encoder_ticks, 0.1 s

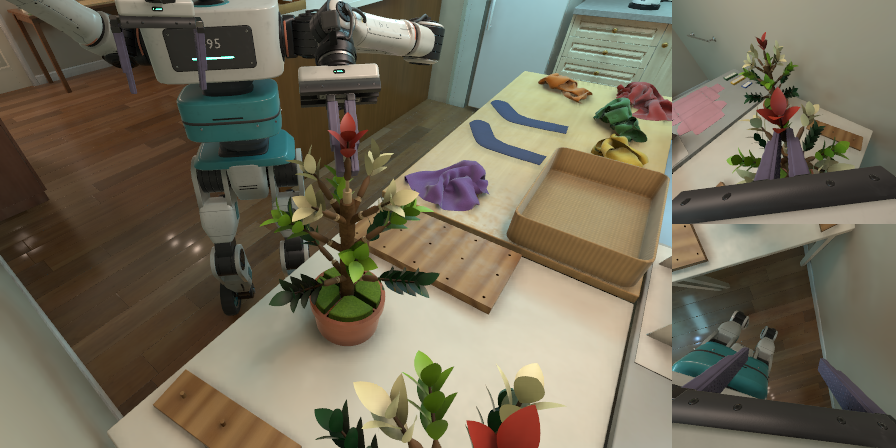R joints 130 20 -89 105 -45 104 -113, 285 -76 428, -9 -17 -98, 36 -92 12, 128. L joints 93 57 -75 111 56 -74 55, 618 266 395, 79 0 -62, 0 -100 1, 11. Torso joints 372. Base. Camera 1103 203 694, -76 7 -65, 11 99 -2
3527,2278,1039,3246,1538,3231,762,128,3106,2700,1196,3309,2689,1202,2675,11,372,0,0,2048

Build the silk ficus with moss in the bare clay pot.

3527,2278,1039,3246,1538,3231,762,128,3097,2703,1194,3313,2682,1209,2680,0,372,0,0,2048
